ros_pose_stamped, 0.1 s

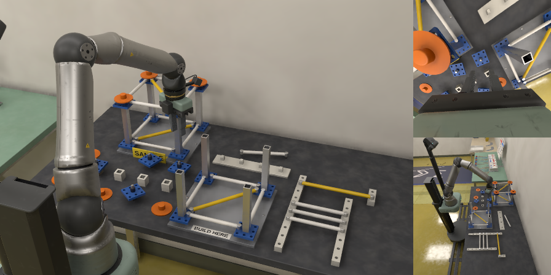R 531 -40 187, 0 -2 -100, -44 -90 2, 31. Base. Camera -714 -633 1032, 78 31 -54, 36 -93 -2
pose: {position: {x: 0.5310, y: -0.0403, z: 0.1867}, orientation: {x: 0.974, y: -0.225, z: 0.004, w: 0.012}}
gripper: {position: 0.0308}
base: {forward: 0.0000, left: 0.0000, turn_left: 0.000}

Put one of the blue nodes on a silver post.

pose: {position: {x: 0.5312, y: -0.0372, z: 0.1398}, orientation: {x: 0.987, y: -0.159, z: 0.003, w: 0.001}}
